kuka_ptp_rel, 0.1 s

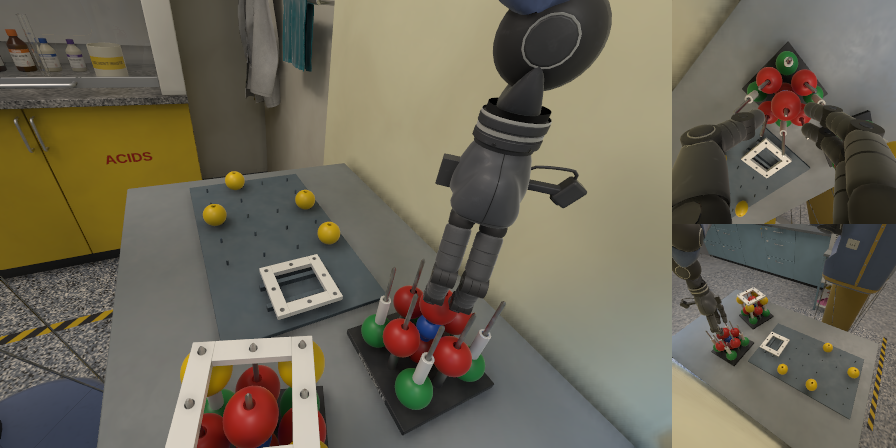R joints 118 36 -128 82 -73 25 -95, 890 -358 195, 0 0 -100, -66 -75 0, 51, tips 0 -37 177, 15 36 178, -15 36 178. Torso joints 689. Base. Camera 628 -567 471, 34 74 -59, 93 -35 9

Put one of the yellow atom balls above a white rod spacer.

PTP_REL {A1 0.70, A2 -0.08, A3 0.88, A4 1.86, A5 -0.55, A6 -0.07, A7 1.79}
GRIP(52.8)
